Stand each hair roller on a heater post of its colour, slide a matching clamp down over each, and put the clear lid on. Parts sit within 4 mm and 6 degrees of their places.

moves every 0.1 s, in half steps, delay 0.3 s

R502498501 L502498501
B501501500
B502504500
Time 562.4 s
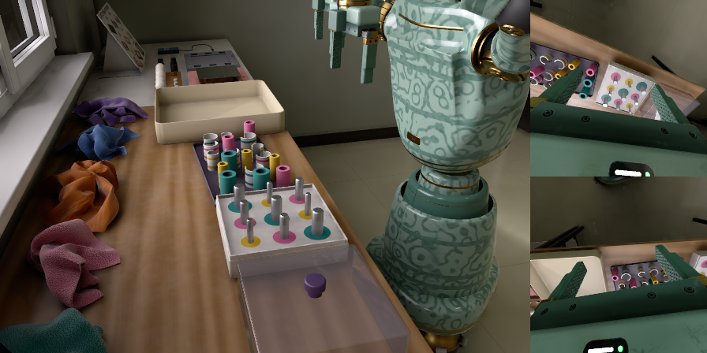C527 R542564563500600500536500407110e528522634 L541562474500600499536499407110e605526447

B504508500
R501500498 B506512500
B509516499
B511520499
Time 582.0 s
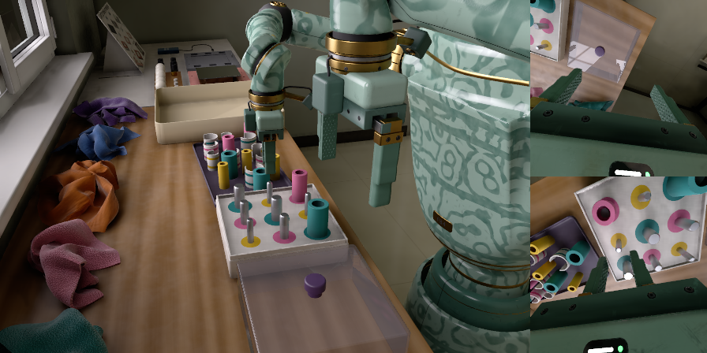C527 R497603462500600500510500401036e507545536 L524562366500600499534499406110e588526337

R436518584502504501500
R438526581502504501500
R447534565
R463542547502502501500
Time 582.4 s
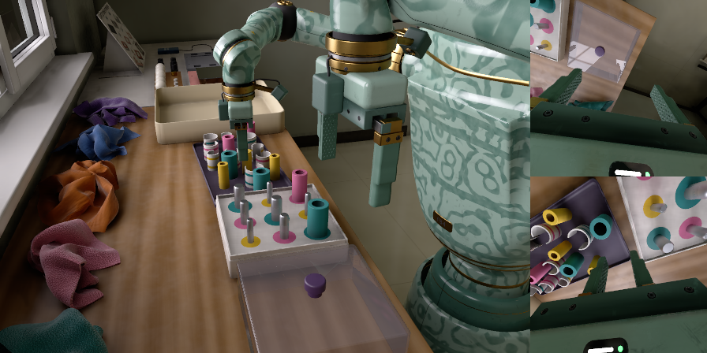C527 R482605480501600499507499400036e512547549 L524562366500600499534499406110e588526337

R480536526
R493518510501502503500
hold
hold
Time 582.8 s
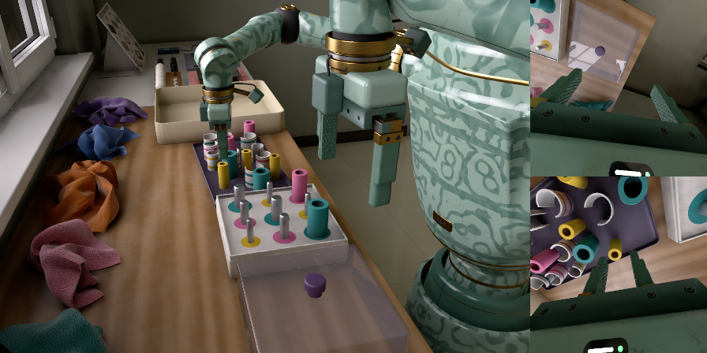C527 R472613493501600500505500400036e513551553 L524562366500600499534499406110e588526337

R500498500500500500500
hold
hold
R500512500
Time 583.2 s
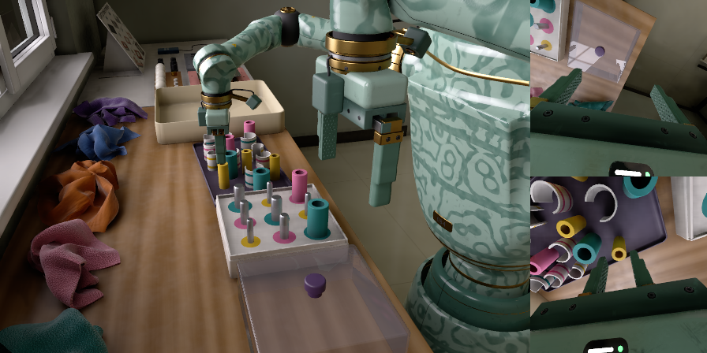C527 R472614494500600500505500400036e513552553 L524562366500600499534499406110e588526337

R498526499
R498532499
R500528500
R502518501
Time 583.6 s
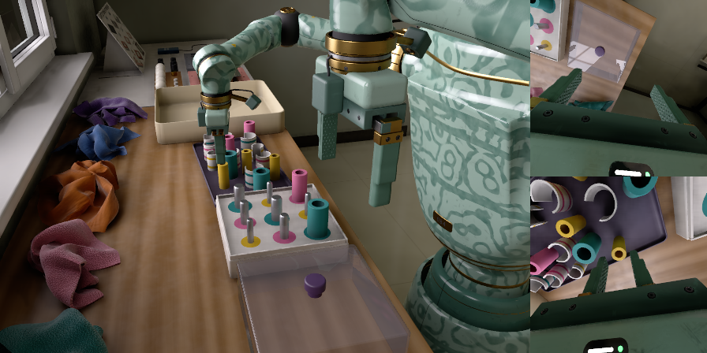C527 R472616494500600500505500400036e513553552 L524562366500600499534499406110e588526337

R502510501
R502504501
hold
hold
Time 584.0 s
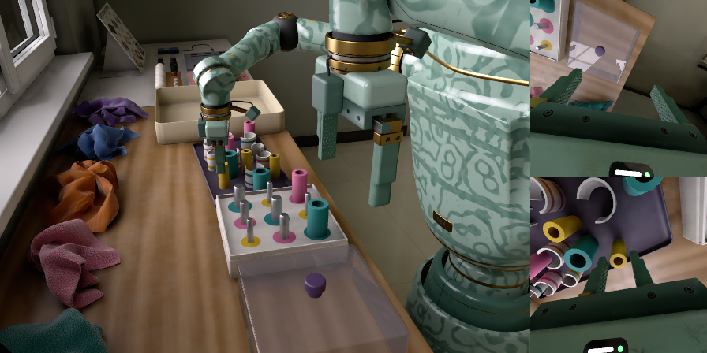C527 R471622494500600500504500400036e513555552 L524562366500600499534499406110e588526337

R501498498500500500484
hold
hold
hold
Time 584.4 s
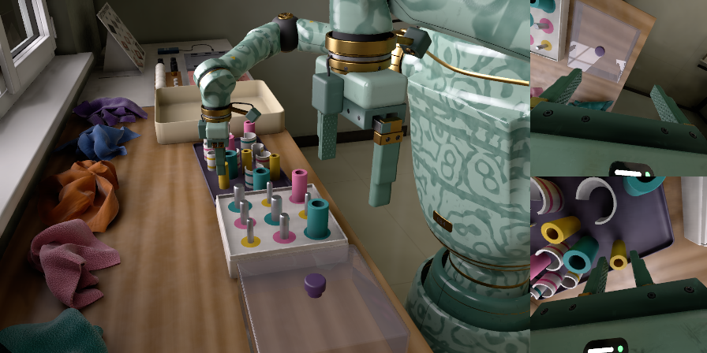C527 R471622493500600500504500400036e513555552 L524562366500600499534499406110e588526337

hold
hold
hold
hold
R502494501500500500495
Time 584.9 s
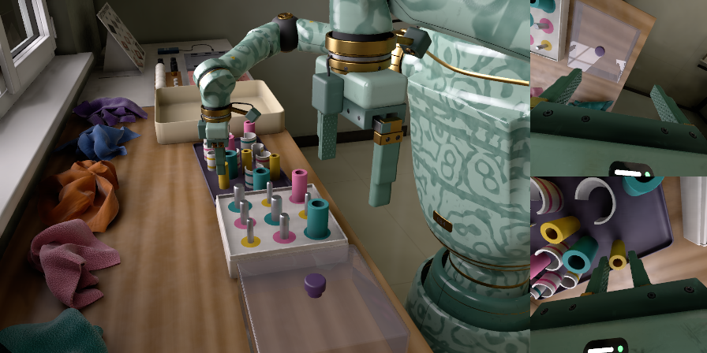C527 R471622493500600500504500400024e513555552 L524562366500600499534499406110e588526337

R502466501
R503434499
R510412489
R520406478
R533416461
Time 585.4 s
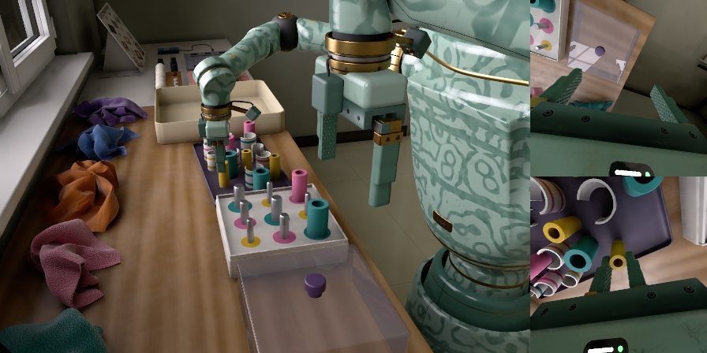C527 R471617493500600500505500400024e513552553 L524562366500600499534499406110e588526337

R547432445
R558452433500500500500
R564466425
R568482422
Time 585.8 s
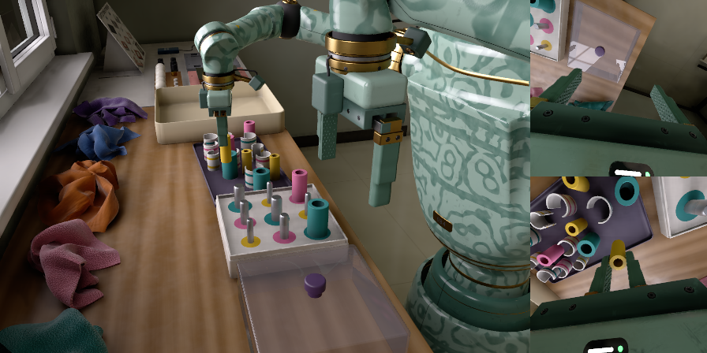C527 R477599487500600500505500400024e513544549 L524562366500600499534499406110e588526337

R568490422
R570496421
R570498421
R569500420
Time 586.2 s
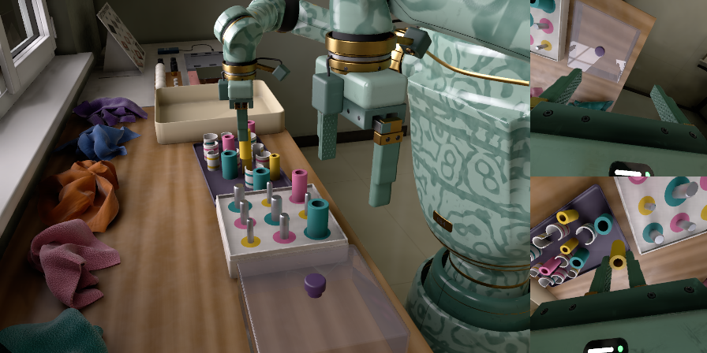C527 R490593471500600501505501400024e509540539 L524562366500600499534499406110e588526337

R568500422
R558498433
R546498447497500501500
R526500470
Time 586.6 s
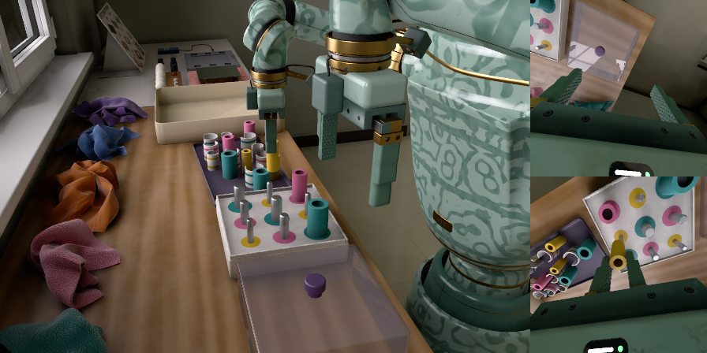C527 R507593452500600501505501400024e506540524 L524562366500600499534499406110e588526337

R509500491498500499500
hold
hold
R513504502
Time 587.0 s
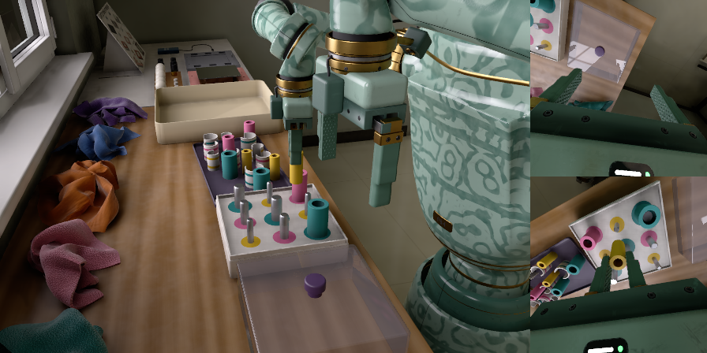C527 R513593445500600500505500400024e505539517 L524562366500600499534499406110e588526337

R526510502
R529514501
R524516501
R515516501
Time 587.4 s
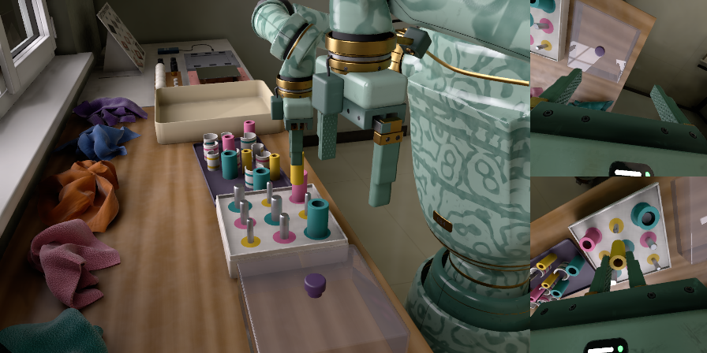C527 R516594445500600500505500400024e505540517 L524562366500600499534499406110e588526337

R506516501
R504516502
R502518501
R502524501
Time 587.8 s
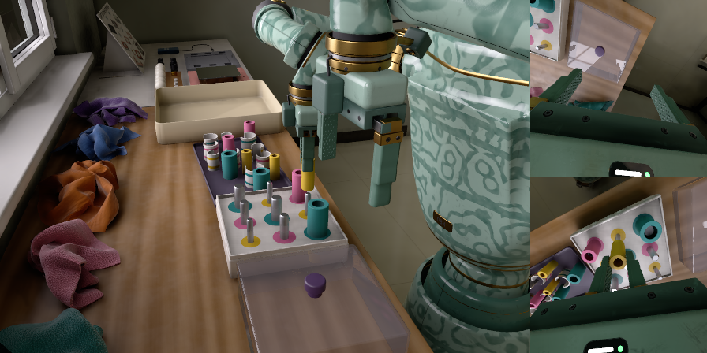C527 R519598445500600500505500400024e504542516 L524562366500600499534499406110e588526337

R502532501
R502542501
R502544501
R502536501
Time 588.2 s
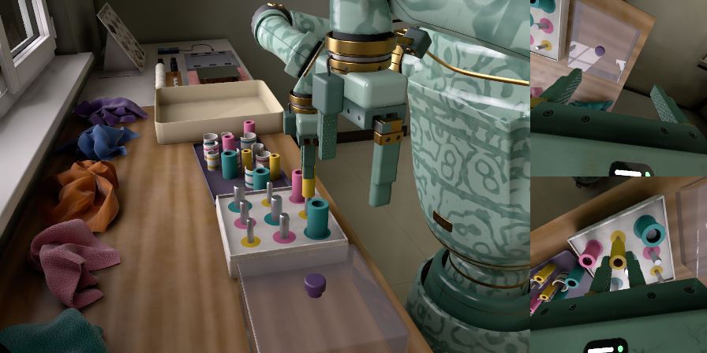C527 R519603445500600500505500400024e503545516 L524562366500600499534499406110e588526337

R502524501
R502512501
hold
hold
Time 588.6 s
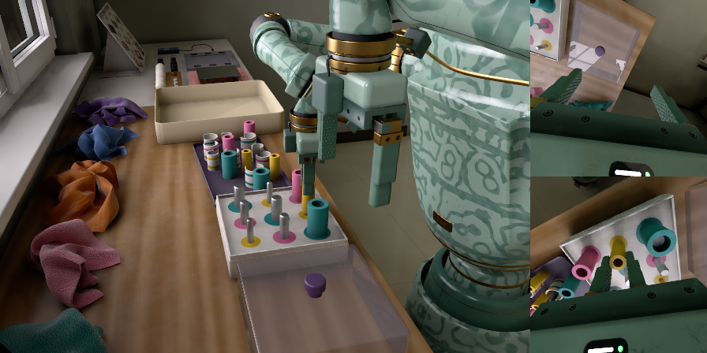C527 R519611445500600500504500400024e502550516 L524562366500600499534499406110e588526337

hold
hold
R502498501500500500510
R502498501500500500509
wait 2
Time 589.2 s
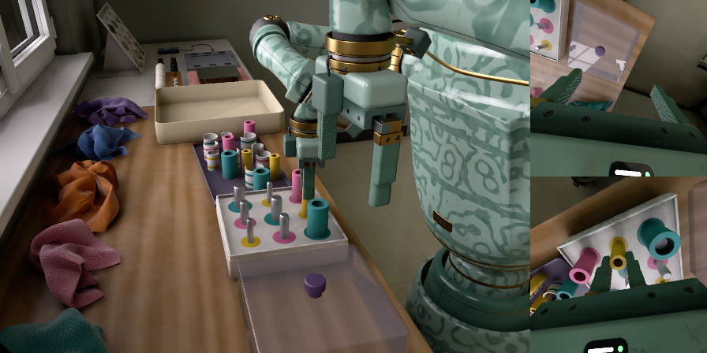C527 R519612445500600500504500400023e502550516 L524562366500600499534499406110e588526337

R500496500
R499474502
R496454507500502500500
R481456529500508500500
R466472555500514500518
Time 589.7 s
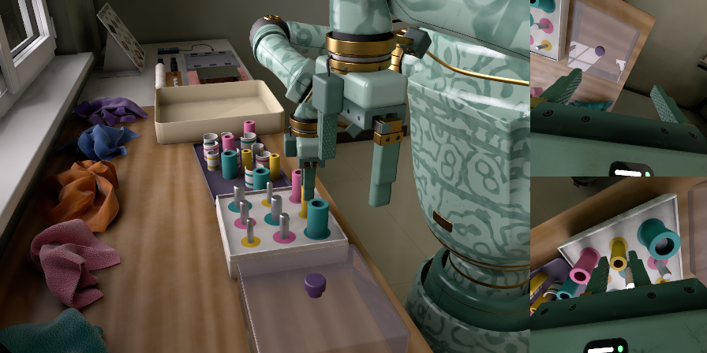C527 R519611445500600500505500400032e503549516 L524562366500600499534499406110e588526337

R454488575500516500500
R448500586500518500500
R446506587502518501500
R446512587502518501500
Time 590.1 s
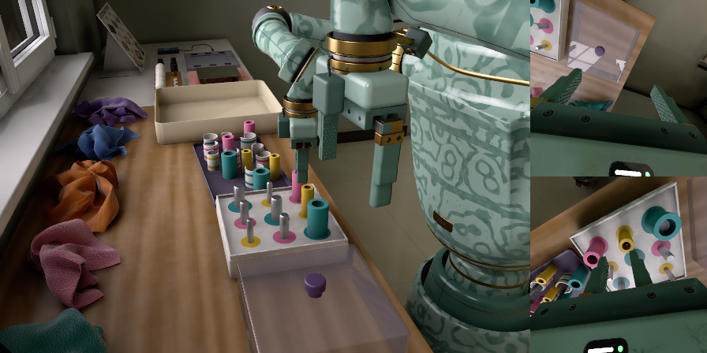C527 R514603453500600500497500400050e505546528 L524562366500600499534499406110e588526337

R447522585502520501500
R452532579502518501500
R464542560502516501500
R480544537500512500500
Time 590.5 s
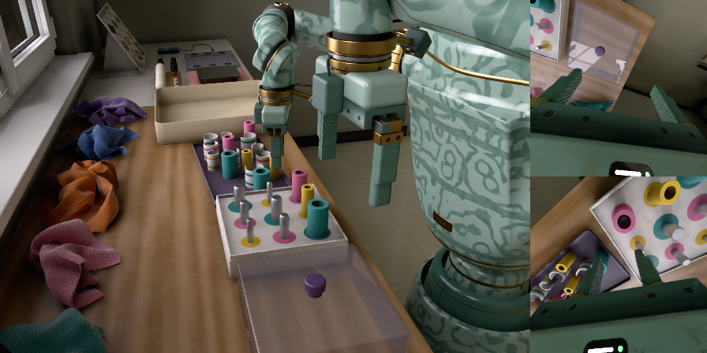C527 R502605472500600500484500401050e510548546 L524562366500600499534499406110e588526337

R490528515
R498510504502502501500
hold
hold
